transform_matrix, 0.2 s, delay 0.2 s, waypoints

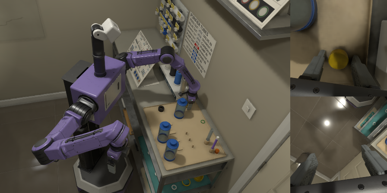R 380 -409 400, 0 0 -100, 0 100 0, 94. L 535 424 19, 0 0 -100, -42 91 0, 56. Base. Camera 644 -883 1366, -23 66 -72, 91 40 7
right matrix: -1.000 0.000 0.000 0.380 0.000 1.000 0.000 -0.409 0.000 0.000 -1.000 0.400; gripper: 0.094
left matrix: -0.906 -0.422 0.001 0.535 -0.422 0.906 -0.002 0.424 0.000 -0.002 -1.000 0.019; gripper: 0.056
base: 0.000 0.000 0.000

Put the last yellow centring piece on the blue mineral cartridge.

right matrix: -1.000 0.000 0.000 0.380 0.000 1.000 0.001 -0.409 0.000 0.001 -1.000 0.400
left matrix: -0.906 -0.422 0.002 0.535 -0.422 0.906 -0.001 0.424 -0.001 -0.002 -1.000 0.019; gripper: 0.029
